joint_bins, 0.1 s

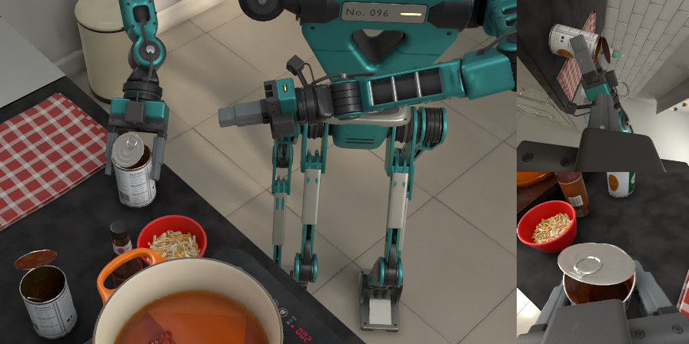R joints 21 127 -50 135 6 -18 109, 395 -435 976, 81 -5 -58, -6 -100 1, 69. L joints 109 -2 -111 105 -29 -23 -129, 336 -276 1058, 12 -98 -15, 7 -14 99, 0. Torso joints 149. Camera 1275 -188 1951, -67 -2 -74, -5 100 1

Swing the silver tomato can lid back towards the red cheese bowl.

135 126 121 123 121 144 123 159 127 125 128 124 128 129 128 1 128
